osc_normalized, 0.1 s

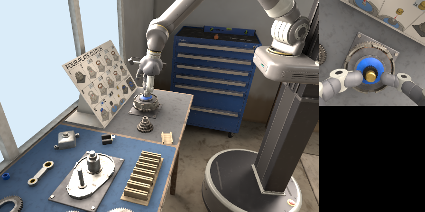R 685 154 98, 19 -1 -98, 24 -97 5, 29, tips 0 -27 157, 30 118 163, 0 25 160, -30 119 162. Camera 548 1079 570, 6 -86 -51, -99 -10 4

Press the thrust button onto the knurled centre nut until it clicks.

[-0.029, -0.006, 0.092, 0.018, -0.030, 0.007, 0.59, 0.000, -0.022, 0.002, 0.000, 0.000, 0.000, 0.000, 0.025, 0.000, 0.000, 0.000, 0.000]
